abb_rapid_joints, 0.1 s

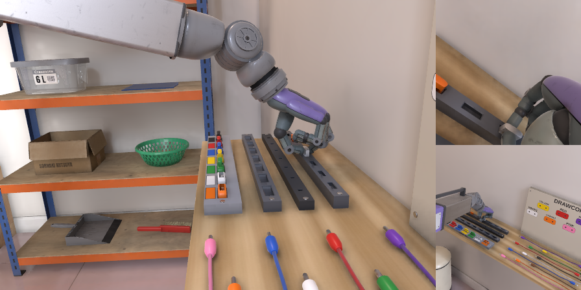R joints -29 75 225 -19 -40 30, 758 363 14, 2 0 -100, 99 16 2, 0, tips 17 39 104, 19 59 104, 7 34 79, -8 29 71, -17 31 63. Torso joints 697. Base. Camera 740 -242 212, -22 94 -28, 98 21 -5
MoveAbsJ [-28.8,74.9,224.7,-18.8,-39.8,30.5], vmax, fine, tool0;
g_MoveTo 0.0;
Set_thumb [17.4,39.4,103.5];
Set_index [18.8,58.8,103.8];
Set_middle [6.8,33.7,78.8];
Set_ring [-8.3,29.1,70.9];
Set_little [-17.2,30.9,62.7];
Set_torso [696.5];
Set_base [0.0,0.0,0.0];

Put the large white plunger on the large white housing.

MoveAbsJ [-28.8,75.2,223.9,-18.7,-40.2,30.2], vmax, fine, tool0;
Set_thumb [17.6,41.0,102.8];
Set_index [18.6,57.4,102.6];
Set_middle [6.6,33.7,77.3];
Set_ring [-8.3,29.4,68.7];
Set_little [-16.6,31.0,62.9];
Set_base [0.1,0.0,0.0];
